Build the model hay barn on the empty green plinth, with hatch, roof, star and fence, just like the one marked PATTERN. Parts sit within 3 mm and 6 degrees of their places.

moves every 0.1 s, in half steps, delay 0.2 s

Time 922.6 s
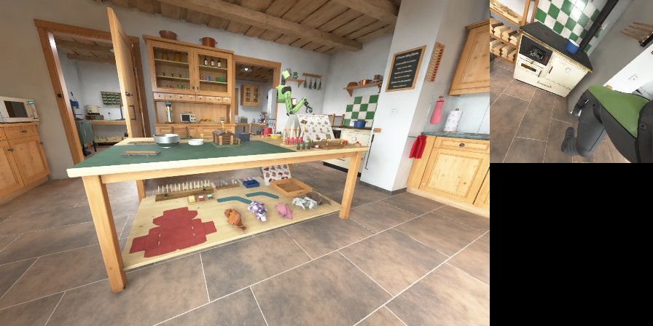C515 R759477924501600499600499505014t517527606i517567607m506543575r490540566e683480910

B578496446
B578496446
B579496446
B579496446
B578496446
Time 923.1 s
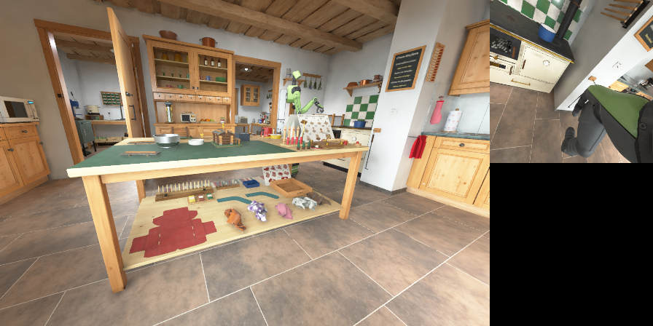C515 R793478900500600499599499485014t517527606i517567607m506543575r490540566e715480902

B577496446
B576496447
B575496448
B574496449
B573496450
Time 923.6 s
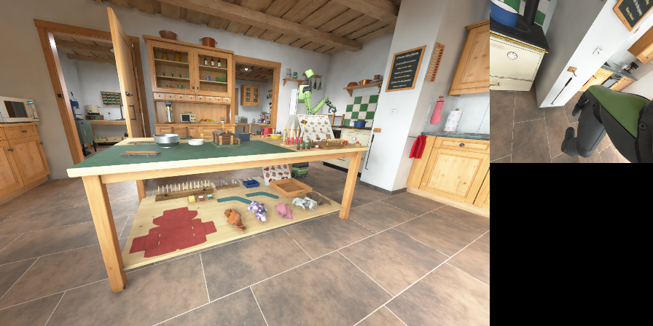C515 R823478860500600500594500465014t517527606i517567607m506543575r490540566e749480883

B570496452
B568496454
B566497456
B564497458
B560497459
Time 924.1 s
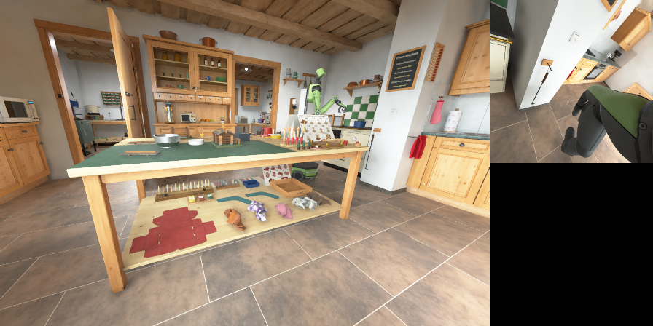C515 R838477833500600499586499450014t517527606i517567607m506543575r490540566e767480869

B556497460
B553497464
B551498468
B548498472
B544498473
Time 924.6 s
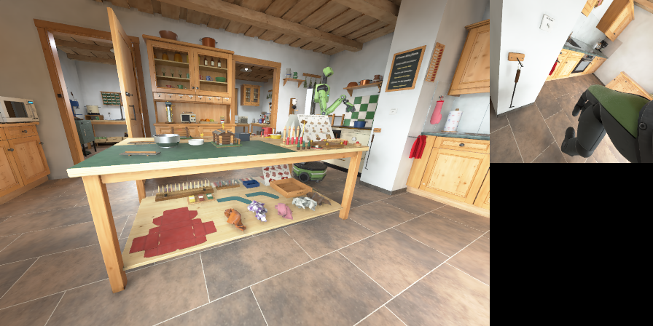C515 R847477804501600499577499437014t517527606i517567607m506543575r490540566e786480849

B539499476
B535499480
B531499482
R504502500 B527499485
B522500489
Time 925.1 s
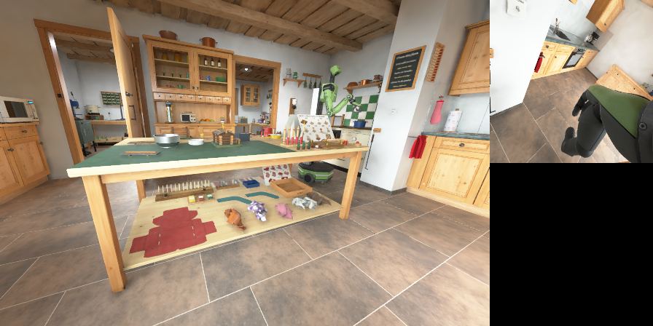C515 R853478782501600500570499429014t517527606i517567607m506543575r490540566e797480834

R497498503 B517500492
B513500493
B509500494
hold
hold
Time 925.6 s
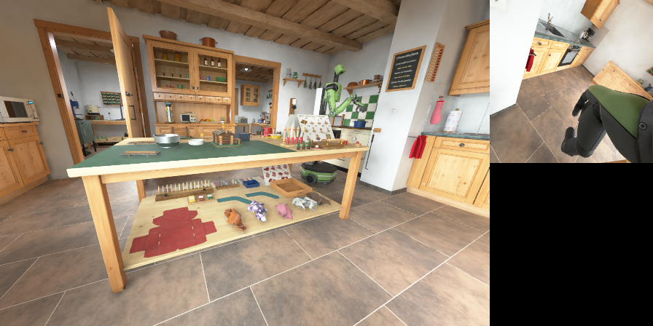C515 R856478771500600500567499426014t517527606i517567607m506543575r490540566e802480826

hold
hold
hold
hold
hold
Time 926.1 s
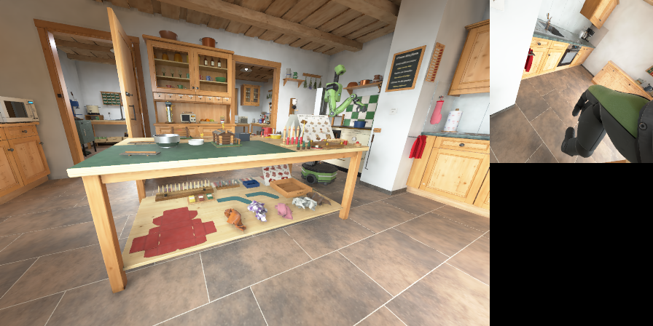C515 R856478771501600500567499425014t517527606i517567607m506543575r490540566e802480825

hold
hold
B502500499
B506500498
B511500496
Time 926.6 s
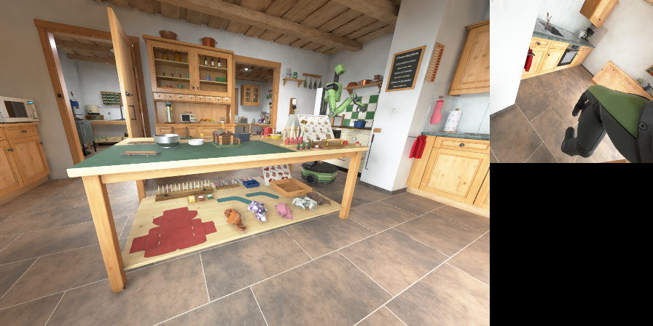C515 R856478770500600500566499425014t517527606i517567607m506543575r490540566e802480825

B516500494
B522500492
B527500490
B532500488
B536500486
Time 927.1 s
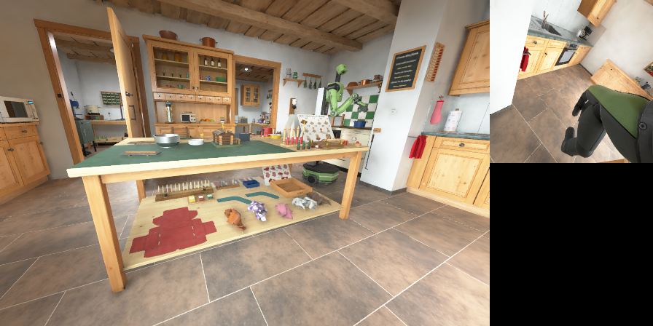C515 R857478763501600499564499423014t517527606i517567607m506543575r490540566e806480818

B541500483
B545499480
B549499477
B553499476
B557499475
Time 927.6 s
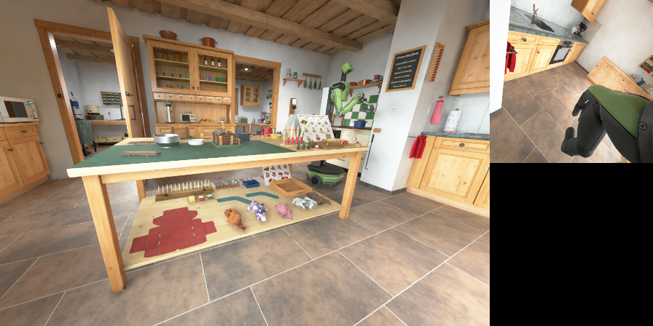C515 R863478747500600499560499420014t517527606i517567607m506543575r490540566e814480806

B560499472
B563498470
B566498469
R498500499 B569498469
B572498469
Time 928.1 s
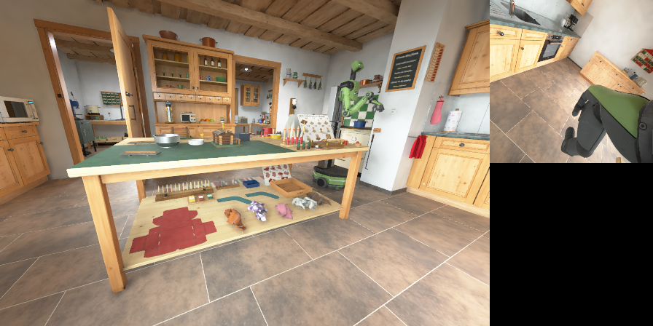C515 R869478715500600499551499414014t517527606i517567607m506543575r490540566e828480776

B573498467
B575498466
B576497465
B577497464
B577497465
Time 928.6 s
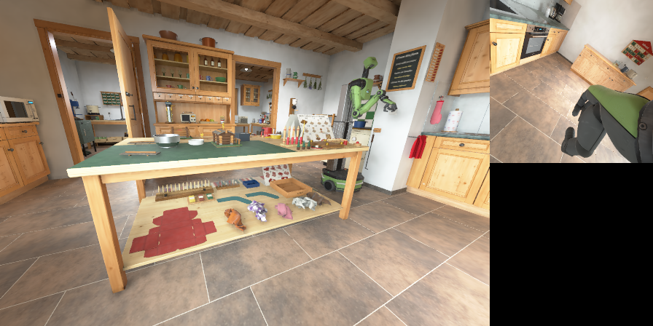C515 R872478683500600499542499409014t517527606i517567607m506543575r490540566e837480751

B577497466
B578497466
B578498466
B577498466
B575497465
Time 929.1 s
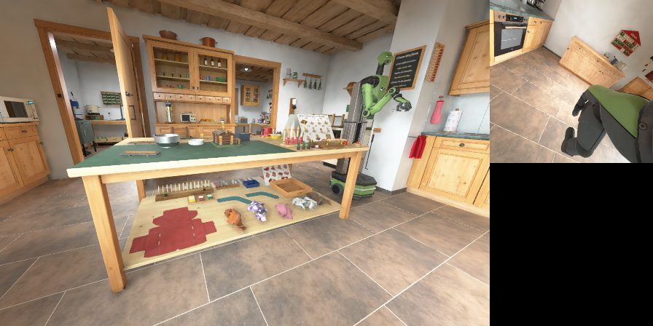C515 R870478640500600499528499404014t517527606i517567607m506543575r490540566e846480709

B573497466
B572498468
B570498470
B567498470
B565498471
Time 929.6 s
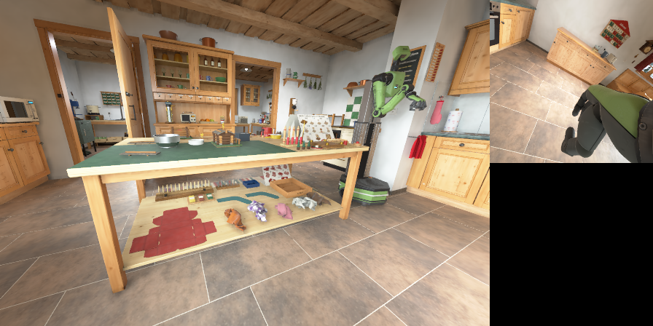C515 R864478604500600499516499401014t517527606i517567607m506543575r490540566e848480676

B561498473
B558498474
B554498476
B550499478
B546499481
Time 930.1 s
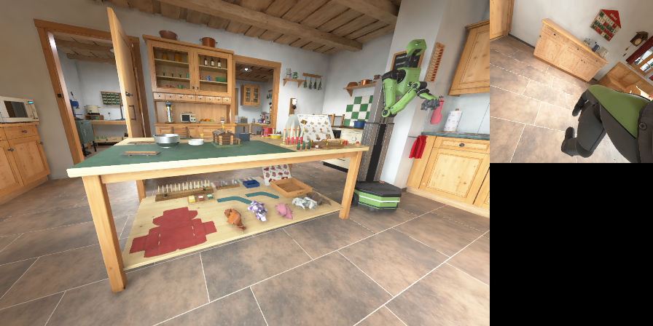C515 R856478577500600500506500400014t517527606i517567607m506543575r490540566e848480653

B542499482
B537499484
B533499487
B528499490
R502500501 B523500492
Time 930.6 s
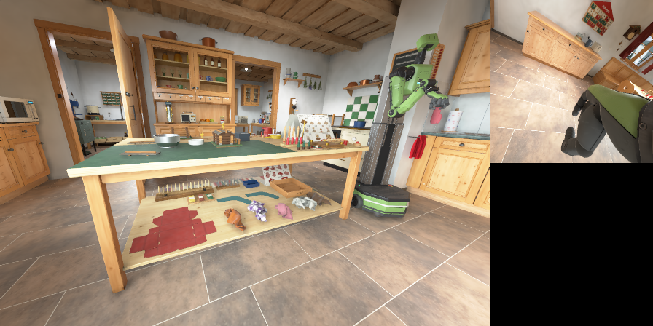C515 R847478554500600500498500400014t517527606i517567607m506543575r490540566e845480630

B518500495
B513500495
B507500496
hold
hold
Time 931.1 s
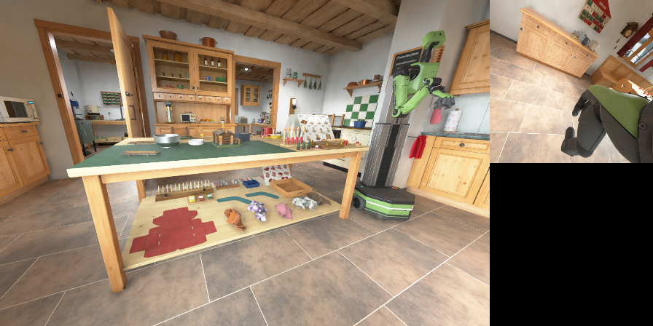C515 R844478546500600500496500400014t517527606i517567607m506543575r490540566e844480623

hold
hold
hold
hold
hold
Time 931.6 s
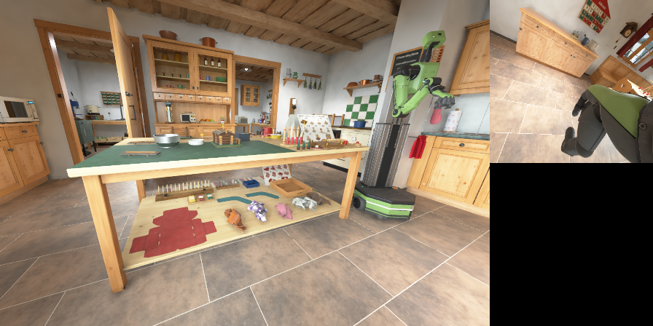C515 R844478545500600499495499400014t517527606i517567607m506543575r490540566e844480622

hold
hold
hold
B500500502
B500500512
B500500529
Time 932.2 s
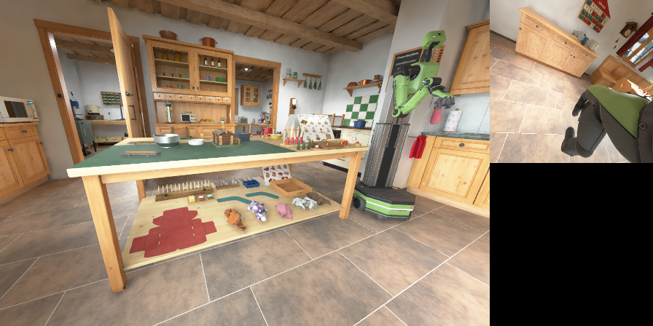C515 R844478545500600499495499400014t517527606i517567607m506543575r490540566e844480622

R503500499 B500500547
B500500559
B500500567
B500500569
B500500565
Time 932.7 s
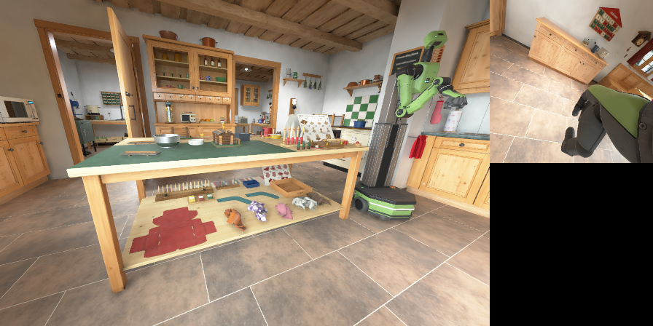C515 R860478540500600499510499400014t517527606i517567607m506543575r490540566e848480617

B500500554
B500500540
B501500523
B502500506
R497500501 B506500493
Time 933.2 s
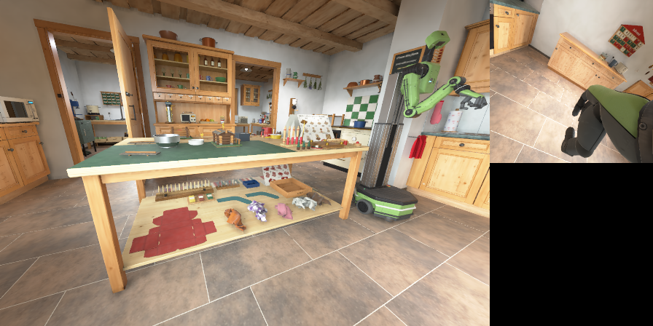C515 R884478537500600500529499404014t517527606i517567607m506543575r490540566e859480610

B511500486
B518500480
B524499474
B530499467
B535499462
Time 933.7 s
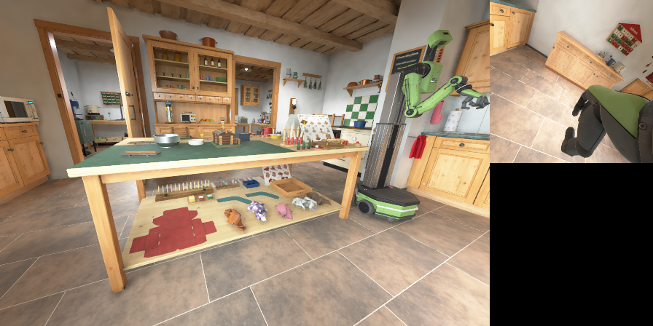C515 R879478531500600499524499403014t517527606i517567607m506543575r490540566e857480605

B541498457
B546498449
R499500497 B551497444
B555497439
B559497435
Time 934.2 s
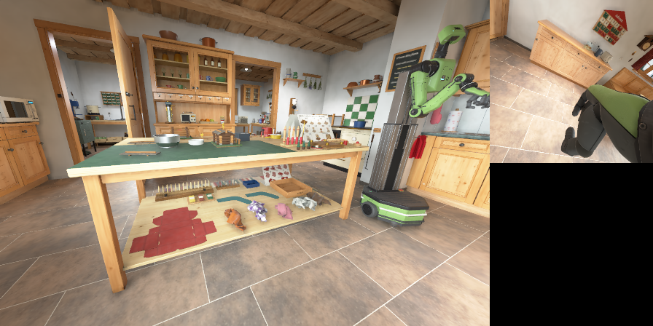C515 R864478515500600499509499400014t517527606i517567607m506543575r490540566e855480593

B563496430
R498502499 B566495425
B569495422
B572495421
B574494418
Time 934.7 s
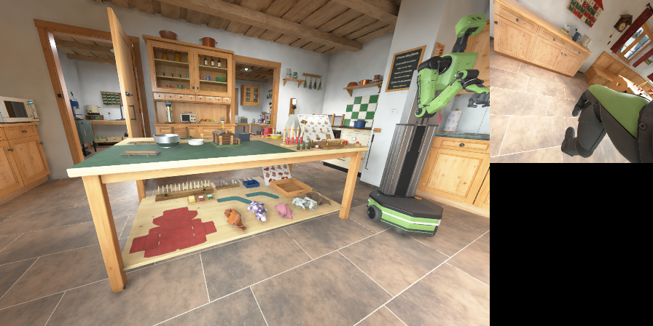C515 R831478492500600499481499402014t517527606i517567607m506543575r490540566e842480568

B575494416
R497500501 B576494416
B576494416
B576493414
B575493416
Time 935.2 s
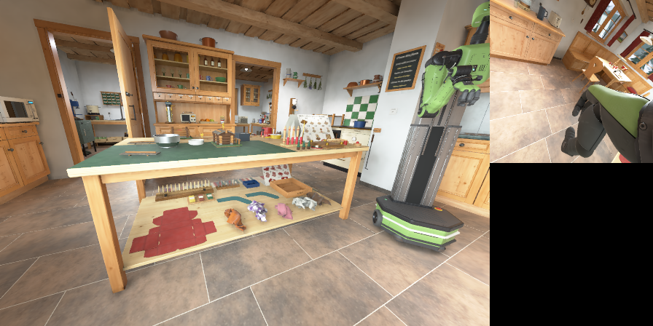C515 R788478478500600500452499412014t517527606i517567607m506543575r490540566e822480546

B574494419
B573494421
B570494422
B568494425
B565495429
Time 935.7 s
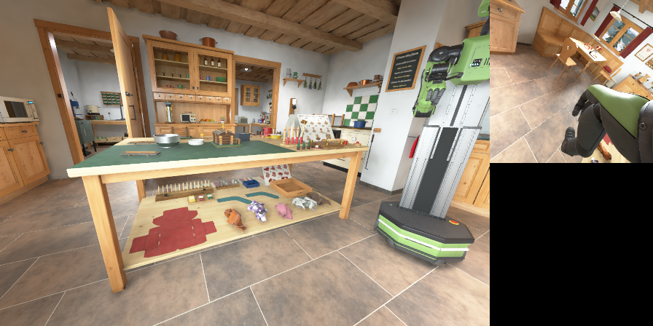C515 R744478477500600500427500431014t517527606i517567607m506543575r490540566e797480533

B562495434
B558496438
B554496443
B549497449
B544497455
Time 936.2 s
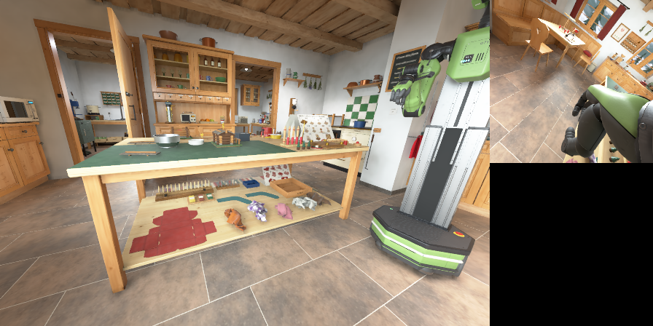C515 R709478488500600500412500452014t517527606i517567607m506543575r490540566e775480528

B538498462
R502498501 B533498468
B527499475
B521499482
R503500499 B515499489
